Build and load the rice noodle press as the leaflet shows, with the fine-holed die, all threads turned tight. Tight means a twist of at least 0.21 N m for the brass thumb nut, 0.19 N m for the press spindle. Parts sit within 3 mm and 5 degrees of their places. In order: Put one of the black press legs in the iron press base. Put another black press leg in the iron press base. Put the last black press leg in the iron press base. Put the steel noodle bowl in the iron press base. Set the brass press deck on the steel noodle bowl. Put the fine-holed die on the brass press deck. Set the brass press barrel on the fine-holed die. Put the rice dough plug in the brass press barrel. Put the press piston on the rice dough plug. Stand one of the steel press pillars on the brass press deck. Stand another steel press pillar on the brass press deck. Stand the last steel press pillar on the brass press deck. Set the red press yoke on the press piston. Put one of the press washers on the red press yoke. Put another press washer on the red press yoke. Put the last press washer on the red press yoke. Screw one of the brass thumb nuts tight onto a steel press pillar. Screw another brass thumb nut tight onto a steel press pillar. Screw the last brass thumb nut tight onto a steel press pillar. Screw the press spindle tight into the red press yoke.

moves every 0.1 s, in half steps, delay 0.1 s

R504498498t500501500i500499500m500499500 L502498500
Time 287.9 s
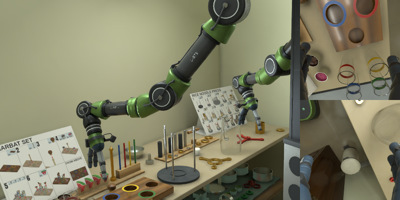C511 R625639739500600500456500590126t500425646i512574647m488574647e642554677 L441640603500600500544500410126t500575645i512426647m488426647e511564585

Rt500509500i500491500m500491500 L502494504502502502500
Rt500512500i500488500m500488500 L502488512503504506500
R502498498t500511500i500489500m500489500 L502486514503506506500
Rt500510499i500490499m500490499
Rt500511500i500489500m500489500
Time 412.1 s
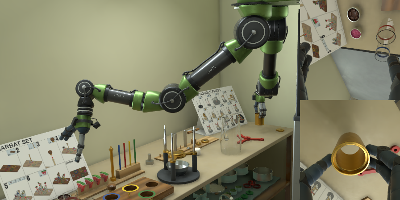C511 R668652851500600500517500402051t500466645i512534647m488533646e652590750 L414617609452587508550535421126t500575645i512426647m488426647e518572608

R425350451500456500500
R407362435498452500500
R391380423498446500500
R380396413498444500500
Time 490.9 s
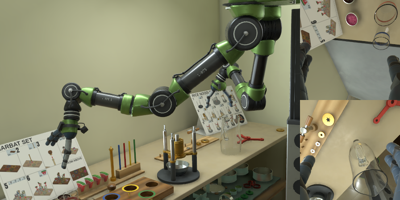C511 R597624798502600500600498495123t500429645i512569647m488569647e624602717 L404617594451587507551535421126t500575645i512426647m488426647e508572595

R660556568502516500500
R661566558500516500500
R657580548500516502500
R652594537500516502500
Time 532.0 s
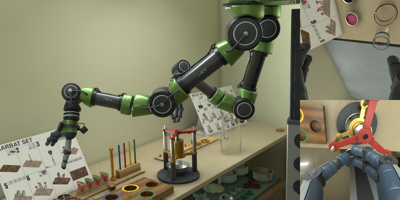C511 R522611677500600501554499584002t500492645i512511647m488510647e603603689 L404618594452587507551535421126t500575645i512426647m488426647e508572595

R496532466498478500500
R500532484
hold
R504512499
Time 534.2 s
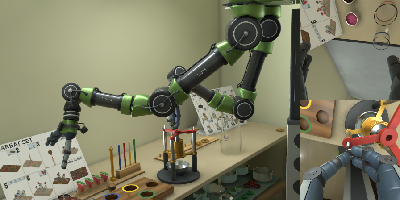C511 R519617669500600500541500591002t500492645i512511647m488510647e602603687 L404618594451587508551535421126t500575645i512426647m488426647e508572595

R494510499
R496512499
R498512500
R500510502
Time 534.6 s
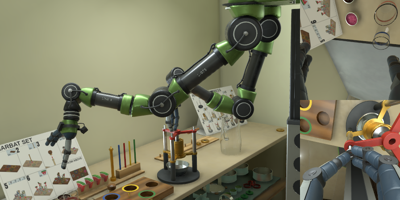C511 R517619669500600500541500591002t500492645i512511647m488510647e602603687 L404618594452587508551535421126t500575645i512426647m488426647e508572595

R500510502
R502510502
R502510502
R502510502
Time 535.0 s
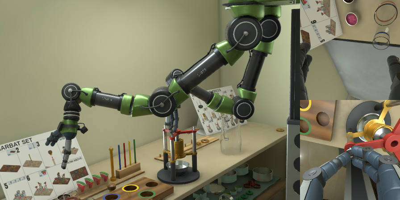C511 R517621669500600500541500591002t500492645i512511647m488510647e602603687 L404618594451587508551535421126t500575645i512426647m488426647e508572595

R502508500
R504506499
hold
hold
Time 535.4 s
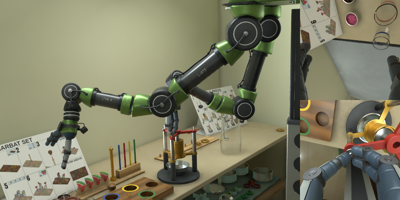C511 R517622669500600500541500591002t500492645i512511647m488510647e603603687 L404618594452587508551535421126t500575645i512426647m488426647e508572595

R502498502
hold
Rt500518491i500484493m500484493
R502504500t500513494i500488495m500488495
R502510500t500510495i500491496m500491496
R502518500t500507497i500493497m500493497
R504520501t500506498i500494498m500494498
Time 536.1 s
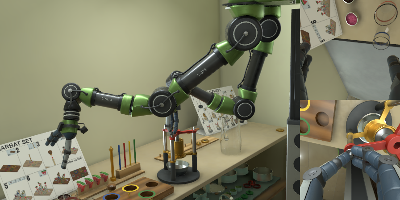C511 R517623669500600500541500591002t500492645i512511647m488510647e603603687 L404618594452587508551535421126t500575645i512426647m488426647e508572595

R504516501t500505498i500495498m500495498
Rt500504498i500496498m500496498
Rt500503498
Rt500503499m500497499
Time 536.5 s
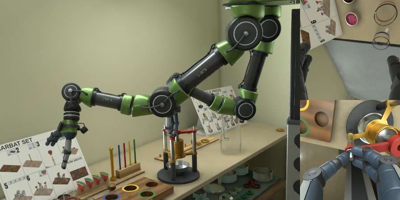C511 R517625669500600500541500591002t500491645i512511647m488510647e604604687 L404618594451587508551535421126t500575645i512426647m488426647e508572595

Ri500497499
hold
Rt500502499
Rt500499500i500500499m500500499
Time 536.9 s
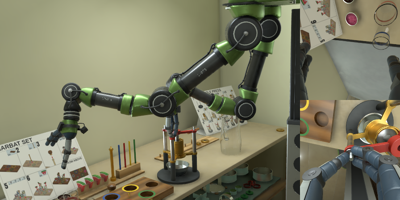C511 R517625669500600500541500591002t500491645i512511647m488510647e604604687 L404618594451587508551535421126t500575645i512426647m488426647e508572595

Rt500495501i500503500m500503500
Rt500493501i500504500m500505500
Rt500493501
Rt500494500
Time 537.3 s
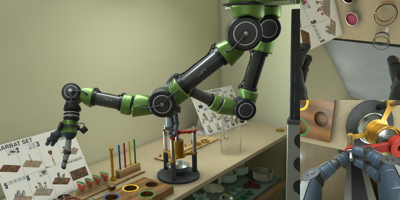C511 R517626669500600500541500591008t500488645i512513646m488512646e604604687 L404618594452587508551535421126t500575645i512426647m488426647e508572595

Rt500498500m500501500
Ri500501500
R502494502t500501500
R502482502
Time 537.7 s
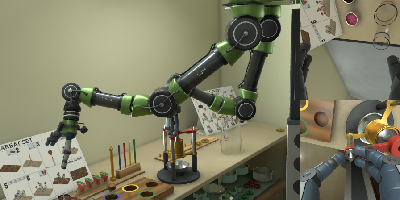C511 R517626669500600500541500591015t500483646i512515646m488515646e604604687 L404618594452587508551535421126t500575645i512426647m488426647e508572595

R502464502
R504444503500504500500
R508436519500514500500
R519442556500532500500
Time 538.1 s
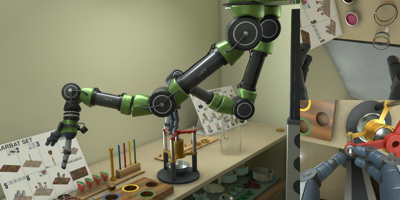C511 R517620669500600500542500591014t500484645i512515646m488515646e603603687 L404618594452587508551535421126t500575645i512426647m488426647e508572595

R532464595500548500500
R543494632500558500500
R550522651502562500500
R553542659502562500500
